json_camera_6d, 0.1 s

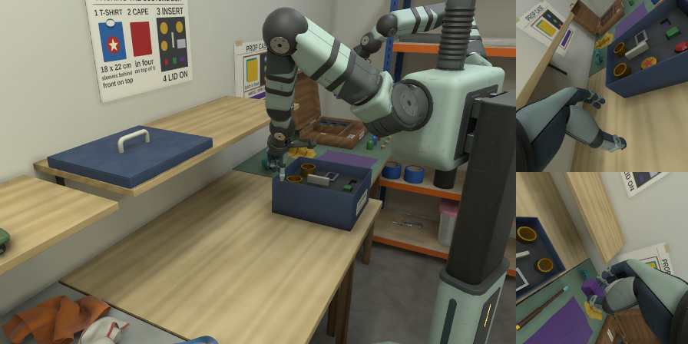R 294 -288 1439, 8 83 56, -94 -12 31, 15, tips 12 24 104, 20 52 105, 5 52 105, -9 36 47. L 64 6 1203, 0 92 39, 14 38 -91, 66, tips 13 1 105, 20 -78 105, 5 -79 105, -8 -34 55. Base. Camera 693, 0 -92 -39
{"right": {"position": [0.294, -0.288, 1.439], "rotation": [-0.318, 0.549, -0.773, -0.945, -0.117, 0.305], "gripper": 0.015, "thumb": [0.012, 0.024, 0.104], "index": [0.020, 0.052, 0.105], "middle": [0.005, 0.052, 0.105], "ring": [-0.009, 0.036, 0.047]}, "left": {"position": [0.064, 0.006, 1.203], "rotation": [0.990, -0.055, 0.127, 0.139, 0.383, -0.913], "gripper": 0.066, "thumb": [0.013, 0.001, 0.105], "index": [0.020, -0.078, 0.105], "middle": [0.005, -0.079, 0.105], "ring": [-0.008, -0.034, 0.055]}, "base": [0.000, 0.000, 0.000]}

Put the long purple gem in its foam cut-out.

{"right": {"position": [0.293, -0.288, 1.439], "rotation": [-0.318, 0.550, -0.772, -0.945, -0.116, 0.306], "gripper": 0.001, "thumb": [0.014, 0.036, 0.101], "index": [0.019, 0.047, 0.103], "middle": [0.005, 0.045, 0.102], "ring": [-0.009, 0.036, 0.047]}, "left": {"position": [0.064, 0.006, 1.203], "rotation": [0.990, -0.056, 0.127, 0.139, 0.383, -0.913], "gripper": 0.067, "thumb": [0.013, 0.000, 0.105], "index": [0.020, -0.078, 0.105], "middle": [0.005, -0.079, 0.105], "ring": [-0.008, -0.034, 0.056]}, "base": [-0.001, 0.000, -0.017]}
